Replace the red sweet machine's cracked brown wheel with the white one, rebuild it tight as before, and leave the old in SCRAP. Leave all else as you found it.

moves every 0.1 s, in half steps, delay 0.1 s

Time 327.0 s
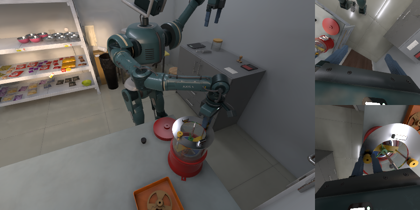C542 R556628361501600500428500431024e485582385 L580553495500600500569499572110e570526564

hold
hold
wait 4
R498500500500514502500
R498502500500550502500
R498502500500582500500
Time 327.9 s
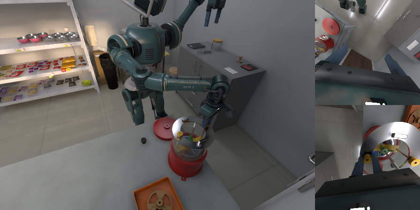C542 R556629361500600500422500438024e485582385 L580553495500600500569499572110e570526564

R498504500500592500500
R498504500500594500500
R498504500500594500500
R498504500500596500500
R498504500500594500500
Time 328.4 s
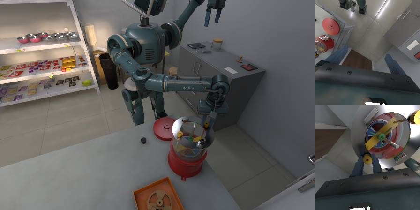C542 R556629361500600499402500520024e486584386 L580553495500600500569499572110e570526564

R498504500502594500500
R498502500502594500500
R498502500500594500500
R498504500500596500500
R498502500500594500500
